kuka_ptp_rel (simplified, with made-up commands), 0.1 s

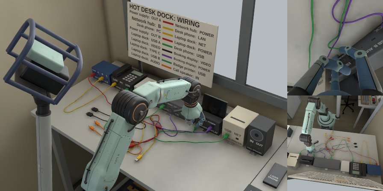R joints 3 19 79 4 59 -20, 593 -17 57, 17 4 -98, 95 26 17, 30, tips 0 28 102, 18 10 146, -18 11 146. Torso joints 41. Base. Camera -501 -759 1179, 59 56 -58, 65 -76 -7

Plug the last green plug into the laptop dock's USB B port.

PTP_REL {A1 0.07, A2 -0.04, A3 0.20, A4 0.19, A5 -0.64, A6 -0.20}
